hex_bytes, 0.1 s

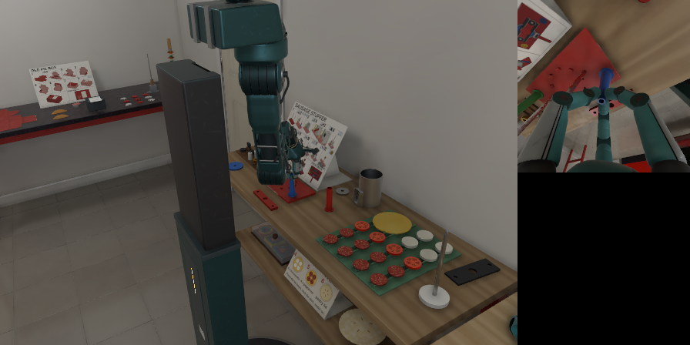R 94 788 1471, -3 99 10, -62 6 -78, 7, tips 0 -14 152, 9 5 152, -10 6 152. Base. Camera 906, -2 46 89, 100 5 0

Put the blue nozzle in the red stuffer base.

7FE7FF828800800800FFF800800800800800800800800800800800800
